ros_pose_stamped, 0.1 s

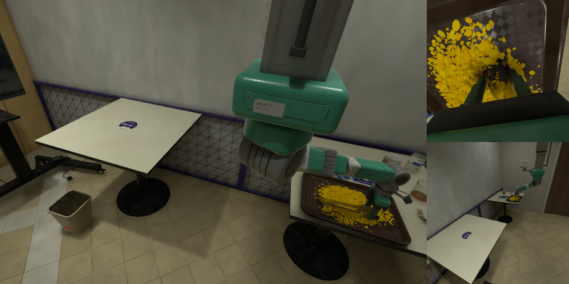R 424 -469 785, 0 0 -100, -100 1 0, 54. Base. Camera -434 0 1521, 80 27 -54, 35 -93 6
pose: {position: {x: 0.4243, y: -0.4692, z: 0.7848}, orientation: {x: 0.703, y: -0.711, z: -0.001, w: 0.002}}
gripper: {position: 0.0539}
base: {forward: 0.0000, left: 0.0000, turn_left: 0.000}

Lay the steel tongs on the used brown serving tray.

pose: {position: {x: 0.4243, y: -0.4692, z: 0.7868}, orientation: {x: 0.703, y: -0.712, z: -0.001, w: 0.002}}
gripper: {position: 0.0679}
base: {forward: 0.0000, left: 0.0001, turn_left: 0.000}
